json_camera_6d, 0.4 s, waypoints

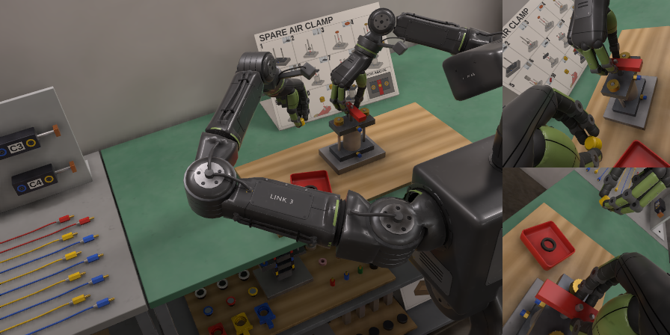R 260 -161 1318, 14 78 61, -91 35 -24, 18, tips 16 30 125, 24 63 126, 6 63 125, -10 43 56, -22 42 51. L 117 -118 1213, 27 79 55, -36 62 -70, 11, tips 15 -33 124, 24 -59 125, 6 -58 126, -10 -43 56, -22 -42 51. Base. Camera 910, -12 -77 -63
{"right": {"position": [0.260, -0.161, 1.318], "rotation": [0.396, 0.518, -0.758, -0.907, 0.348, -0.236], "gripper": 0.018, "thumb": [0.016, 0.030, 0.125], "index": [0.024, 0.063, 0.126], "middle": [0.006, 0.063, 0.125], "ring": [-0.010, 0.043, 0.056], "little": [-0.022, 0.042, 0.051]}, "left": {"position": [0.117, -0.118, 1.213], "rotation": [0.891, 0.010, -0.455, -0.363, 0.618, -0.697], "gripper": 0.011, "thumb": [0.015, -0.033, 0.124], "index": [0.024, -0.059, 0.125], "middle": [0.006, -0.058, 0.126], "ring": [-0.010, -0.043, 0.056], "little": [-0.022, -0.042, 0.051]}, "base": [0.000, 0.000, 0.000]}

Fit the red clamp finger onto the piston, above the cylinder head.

{"right": {"position": [0.260, -0.161, 1.318], "rotation": [0.396, 0.518, -0.758, -0.907, 0.348, -0.237], "gripper": 0.036, "thumb": [0.016, 0.021, 0.125], "index": [0.024, 0.073, 0.126], "middle": [0.007, 0.073, 0.125], "ring": [-0.010, 0.042, 0.058], "little": [-0.021, 0.040, 0.053]}, "left": {"position": [0.117, -0.118, 1.214], "rotation": [0.891, 0.010, -0.455, -0.363, 0.619, -0.697], "gripper": 0.000, "thumb": [0.016, -0.042, 0.122], "index": [0.023, -0.055, 0.123], "middle": [0.006, -0.051, 0.123], "ring": [-0.010, -0.043, 0.056], "little": [-0.021, -0.041, 0.052]}, "base": [0.000, 0.000, 0.000]}
